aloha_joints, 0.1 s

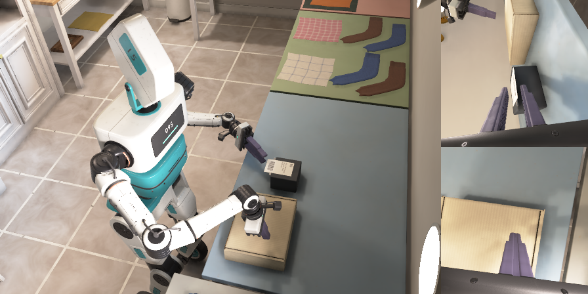R joints 76 29 -79 88 -105 79 47, 543 -77 124, 17 21 -96, 20 -96 -17, 0. L joints -37 10 32 113 -70 53 5, 369 312 83, 87 -48 -15, -18 -3 -98, 26. Torso joints 378. Base. Camera 890 -931 1452, -36 62 -69, 89 44 -7
[-0.651, 0.176, 0.554, 1.966, -1.218, 0.925, 0.085, 0.20, 1.322, 0.503, -1.374, 1.544, -1.828, 1.370, 0.827, 0.00, 0.378, 0.000, 0.000, 0.000]

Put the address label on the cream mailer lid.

[-0.643, 0.176, 0.548, 1.961, -1.219, 0.922, 0.086, 0.20, 1.322, 0.503, -1.374, 1.544, -1.828, 1.370, 0.827, 0.00, 0.378, 0.000, 0.000, 0.000]
